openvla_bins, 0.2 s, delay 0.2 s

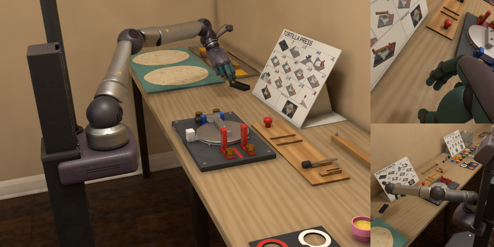R 183 -190 1930, 32 84 43, 26 36 -89, 39, tips 15 20 124, 23 74 125, 6 74 125, -10 40 66, -22 39 59. Base. Camera 682, -7 -92 -39

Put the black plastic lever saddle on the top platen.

127 128 127 128 128 128 104 128 128 128 128 128 128 128 128 128 128 128 128 128 128 128 127 127 128
